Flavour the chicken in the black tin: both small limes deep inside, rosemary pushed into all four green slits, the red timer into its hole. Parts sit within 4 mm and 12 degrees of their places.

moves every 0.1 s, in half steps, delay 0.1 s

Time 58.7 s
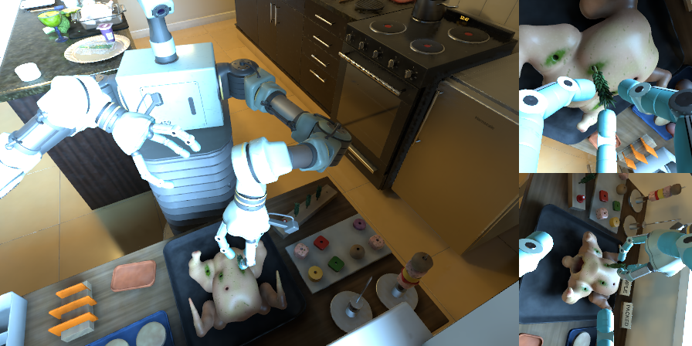C547 R456616367577562483516455412100t500442647i550529647m450529647e353614359 L488648327482595475531482407026t500522646i518490646m481490646e541624388

L503414553499494502500e512458510
L504414583499488502500e530452526
L514428607499484502500i501500500e546456541
L533446619499482502500
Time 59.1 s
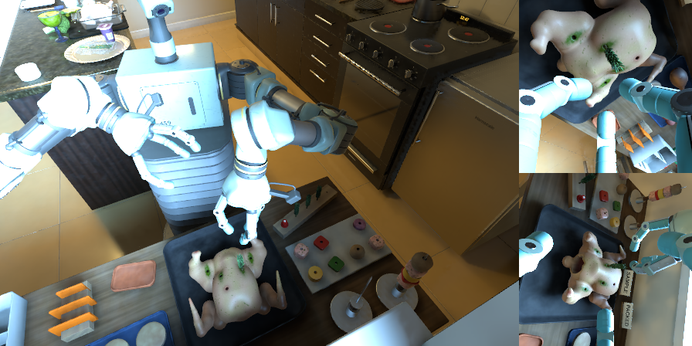C547 R456617367577562483516455412100t500442647i550529647m450529647e353614359 L489635336482595474535482408029t500522646i519489647m480489646e543616390

L554472620499482502500
L572496614501484502500
L588516604501486502500
L597528596501486502500
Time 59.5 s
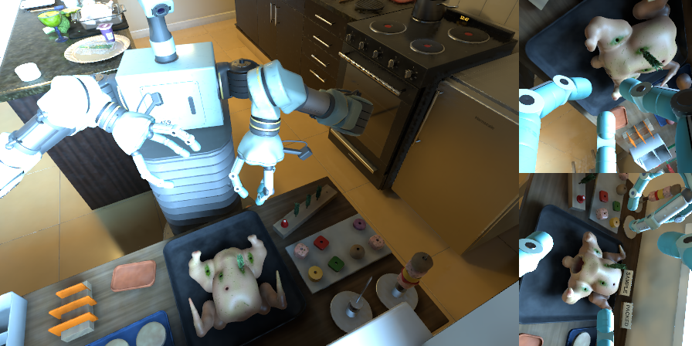C547 R456616367577562483516455412100t500442647i550529647m450529647e353614359 L498630356484595472545481412029t500523646i520489647m480489646e555613401

L600536591501486502500
L599538588500484500500
L599540586500482500500
L601542582499480502500
